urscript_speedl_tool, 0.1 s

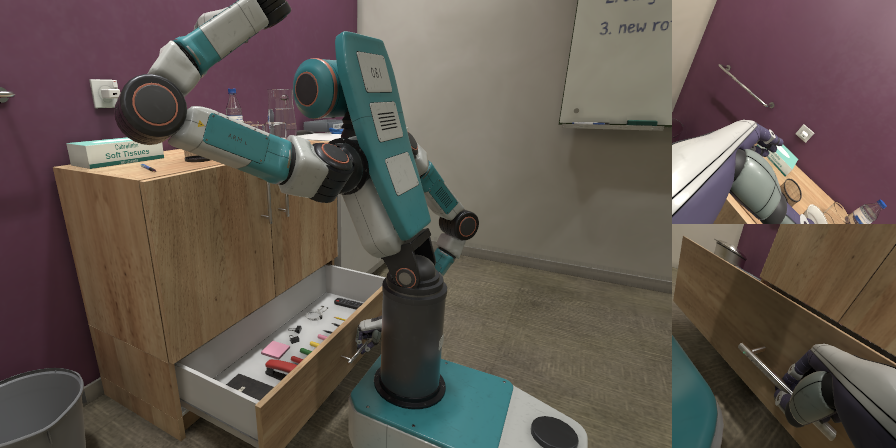R 81 826 1161, -29 95 -16, -95 -25 19, 0, tips 18 49 118, 21 61 123, 6 46 120, -8 28 64, -17 31 56. L -272 -124 1032, -19 28 94, 98 -4 21, 93, tips 15 10 122, 21 -103 119, 4 -105 123, -13 -106 119, -28 -101 98. Camera 993, 0 31 95, 100 1 0

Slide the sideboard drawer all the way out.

speedl(in_tool([-0.092, 0.171, 0.055, -0.11, -0.03, 0.08]), a=5) # right
rq_move(255) # right
set_thumb([0.000, 0.000, 0.000]) # right
set_index([0.000, 0.000, 0.000]) # right
set_middle([0.000, 0.000, 0.000]) # right
set_ring([0.000, 0.000, 0.000]) # right
set_little([0.000, 0.000, 0.000]) # right
speedl(in_tool([0.009, -0.016, 0.019, -0.01, 0.00, 0.00]), a=5) # left
rq_move(0) # left
set_thumb([0.000, 0.000, 0.000]) # left
set_index([0.000, 0.000, 0.000]) # left
set_middle([0.000, 0.000, 0.000]) # left
set_ring([0.000, 0.000, 0.000]) # left
set_little([0.000, 0.000, 0.000]) # left
